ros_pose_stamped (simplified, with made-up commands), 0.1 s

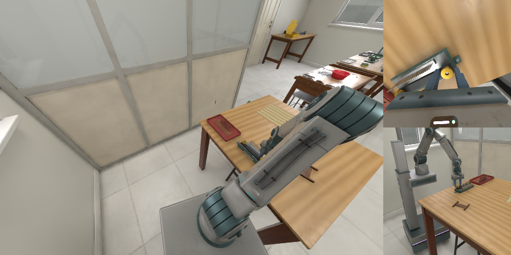R 260 -405 827, 0 1 -100, -98 21 0, 37. Base. Camera 1 126 1514, 67 -21 -71, -30 -96 0
pose: {position: {x: 0.2599, y: -0.4048, z: 0.8270}, orientation: {x: -0.628, y: 0.778, z: 0.003, w: 0.000}}
gripper: {position: 0.0372}
base: {forward: 0.0000, left: 0.0000, turn_left: 0.000}

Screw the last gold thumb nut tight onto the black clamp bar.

pose: {position: {x: 0.2593, y: -0.4053, z: 0.8273}, orientation: {x: -0.652, y: 0.759, z: 0.004, w: 0.000}}
